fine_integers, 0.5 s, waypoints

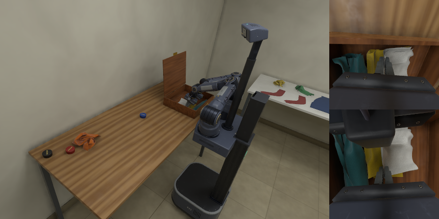R 399 -240 49, 25 26 -93, 97 1 26, 4. L 397 -145 48, 26 -2 -96, 96 2 26, 5. Base. Camera -257 1282 1006, 44 -71 -55, -81 -58 11
39869,-23966,4904,-21303,-22375,-5699,424,39670,-14469,4791,20565,20827,2585,470,0,0,0

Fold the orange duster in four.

39251,-24050,5182,-21296,-22350,-5741,2824,39047,-14532,5075,20622,20859,2588,2783,7,-12,0
